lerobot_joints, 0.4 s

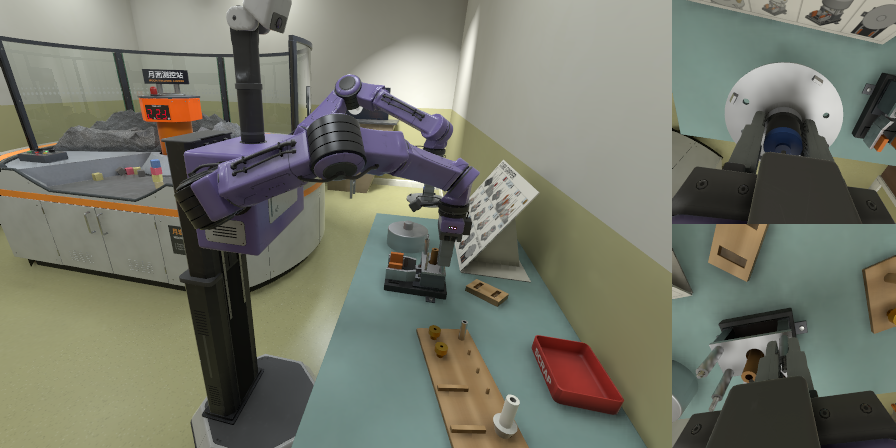R joints 118 5 52 71 -25 -84 72, 566 -23 109, 0 0 -100, 1 -100 0, 12. L joints 149 34 24 96 -21 -82 49, 521 282 180, 0 0 -100, 0 -100 0, 43. Torso joints 725. Base. Camera 466 -782 507, -22 89 -40, 97 24 2
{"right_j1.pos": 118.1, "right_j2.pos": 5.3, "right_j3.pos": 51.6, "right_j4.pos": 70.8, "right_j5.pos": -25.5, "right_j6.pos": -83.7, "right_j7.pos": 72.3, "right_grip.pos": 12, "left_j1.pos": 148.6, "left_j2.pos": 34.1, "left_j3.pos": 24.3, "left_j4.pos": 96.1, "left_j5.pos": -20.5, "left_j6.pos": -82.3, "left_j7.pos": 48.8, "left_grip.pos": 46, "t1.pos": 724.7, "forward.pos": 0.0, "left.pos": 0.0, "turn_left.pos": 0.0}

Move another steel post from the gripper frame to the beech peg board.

{"right_j1.pos": 124.3, "right_j2.pos": 5.8, "right_j3.pos": 54.6, "right_j4.pos": 67.2, "right_j5.pos": -17.2, "right_j6.pos": -95.3, "right_j7.pos": 74.4, "right_grip.pos": 0, "left_j1.pos": 148.8, "left_j2.pos": 34.1, "left_j3.pos": 24.3, "left_j4.pos": 96.1, "left_j5.pos": -20.4, "left_j6.pos": -82.5, "left_j7.pos": 48.9, "left_grip.pos": 35, "t1.pos": 724.6, "forward.pos": 0.0, "left.pos": 0.0, "turn_left.pos": 0.0}
